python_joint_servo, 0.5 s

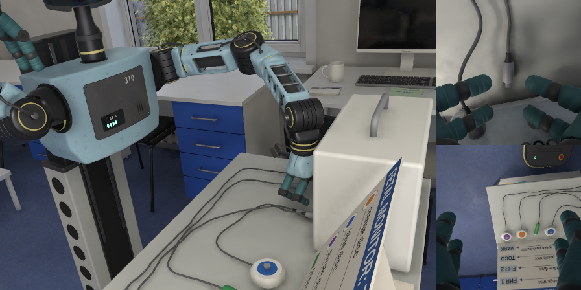R joints 18 145 10 88 -33 115 97, 295 -372 1272, 0 0 -100, 0 100 0, 112, tips 19 -66 131, 19 66 131, -19 66 131, -19 -66 131. L joints 100 17 -118 66 -70 72 125, 569 106 846, 0 0 -100, 15 99 0, 30, tips 19 23 109, 19 -23 109, -19 -23 109, -19 23 109. Torso joints 631. Base. Camera 883 -640 1379, -54 73 -42, 83 55 -10
right.servo_j([0.313, 2.522, 0.171, 1.534, -0.573, 2.011, 1.702])
right.gripper.move(0.112)
right.move_thumb(0.019, -0.066, 0.131)
right.move_index(0.019, 0.066, 0.131)
right.move_middle(-0.019, 0.066, 0.131)
right.move_ring(-0.019, -0.066, 0.131)
left.servo_j([1.746, 0.289, -2.056, 1.148, -1.220, 1.252, 2.178])
left.gripper.move(0.030)
left.move_thumb(0.019, 0.023, 0.109)
left.move_index(0.019, -0.023, 0.109)
left.move_middle(-0.019, -0.023, 0.109)
left.move_ring(-0.019, 0.023, 0.109)
torso.move(0.631)
base.move(0.000, 0.000, 0.000)

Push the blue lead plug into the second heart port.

left.servo_j([1.743, 0.327, -2.101, 1.261, -1.243, 1.190, 2.230])
left.gripper.move(0.025)
left.move_thumb(0.019, 0.022, 0.108)
left.move_index(0.019, -0.021, 0.108)
left.move_middle(-0.019, -0.021, 0.108)
left.move_ring(-0.019, 0.021, 0.108)
